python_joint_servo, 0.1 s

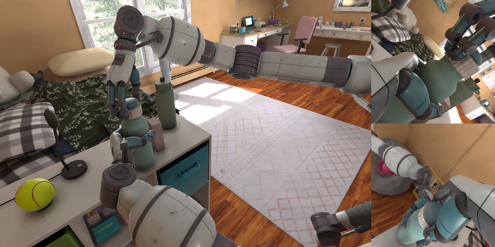R joints 122 18 -57 47 95 -90 -47, 932 -68 249, 0 0 -100, 21 98 0, 60, tips 21 18 153, 30 100 154, 5 98 154. L joints 95 19 -50 59 125 -53 14, 921 -89 137, -41 -90 -16, -91 42 0, 58, tips 21 -19 152, 30 -98 153, 6 -97 154. Torso joints 388. Camera 690 455 540, 11 -82 -56, -99 -9 -6
right.servo_j([2.122, 0.307, -0.988, 0.827, 1.665, -1.576, -0.814])
right.gripper.move(0.060)
right.move_thumb(0.021, 0.018, 0.153)
right.move_index(0.030, 0.100, 0.154)
right.move_middle(0.005, 0.098, 0.154)
left.servo_j([1.657, 0.327, -0.881, 1.025, 2.176, -0.916, 0.245])
left.gripper.move(0.058)
left.move_thumb(0.021, -0.019, 0.152)
left.move_index(0.030, -0.098, 0.153)
left.move_middle(0.006, -0.097, 0.154)
torso.move(0.388)

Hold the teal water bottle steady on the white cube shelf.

right.servo_j([2.112, 0.310, -0.987, 0.835, 1.663, -1.570, -0.814])
right.gripper.move(0.045)
right.move_thumb(0.024, 0.051, 0.146)
right.move_index(0.029, 0.076, 0.150)
right.move_middle(0.006, 0.087, 0.152)
left.servo_j([1.657, 0.326, -0.879, 1.024, 2.174, -0.916, 0.237])
left.gripper.move(0.043)
left.move_thumb(0.024, -0.049, 0.147)
left.move_index(0.030, -0.078, 0.151)
left.move_middle(0.006, -0.084, 0.151)
